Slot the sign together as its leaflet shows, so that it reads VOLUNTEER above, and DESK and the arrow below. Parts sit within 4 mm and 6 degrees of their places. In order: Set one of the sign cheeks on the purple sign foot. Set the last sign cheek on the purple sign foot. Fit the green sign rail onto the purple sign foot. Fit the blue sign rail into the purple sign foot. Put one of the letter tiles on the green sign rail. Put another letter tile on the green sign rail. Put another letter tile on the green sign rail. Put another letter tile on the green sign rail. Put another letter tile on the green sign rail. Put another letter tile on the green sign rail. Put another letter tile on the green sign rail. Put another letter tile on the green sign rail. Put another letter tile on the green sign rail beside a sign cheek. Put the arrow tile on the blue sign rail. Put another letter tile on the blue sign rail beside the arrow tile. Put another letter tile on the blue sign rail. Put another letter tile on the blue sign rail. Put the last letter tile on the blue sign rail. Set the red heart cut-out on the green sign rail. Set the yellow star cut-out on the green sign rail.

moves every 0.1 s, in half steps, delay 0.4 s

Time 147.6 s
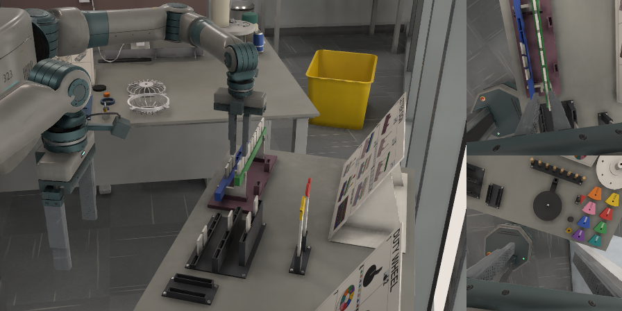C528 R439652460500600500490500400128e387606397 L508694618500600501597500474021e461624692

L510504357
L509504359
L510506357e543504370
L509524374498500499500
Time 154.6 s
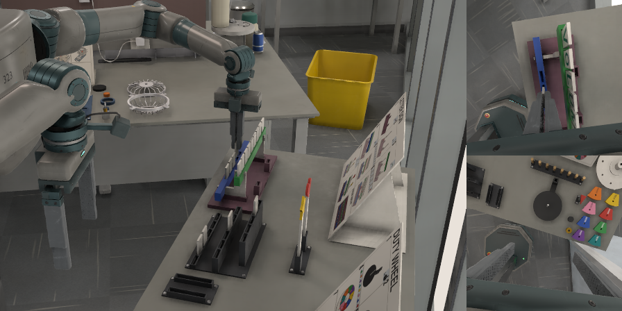C528 R439652461500600500490500400128e387606397 L507710661500600500597500474004e440628711

L498520499
L498518499
hold
hold
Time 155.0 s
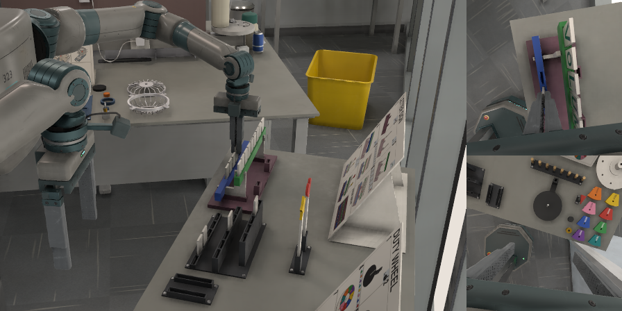C528 R439652461500600500490500400128e387606397 L507713661500600500596500474004e440628710

hold
L498502499500500500517
hold
hold
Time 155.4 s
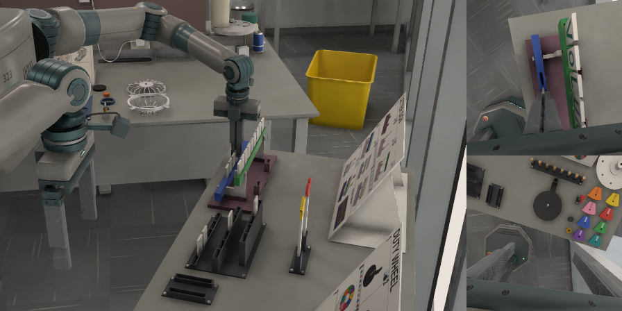C528 R439652461500600500490500400128e387606397 L507716661500600501596500474004e440629710

hold
L497488501
L497474501
L498446499
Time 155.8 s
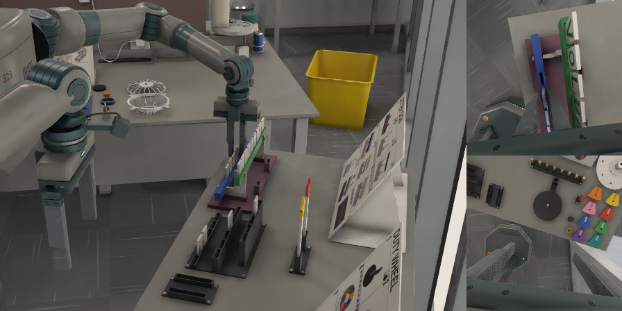C528 R439652461500600500490500400128e387606397 L507716661500600501596500474021e440629710

L498412495
L492400474
L483412440
L475446405
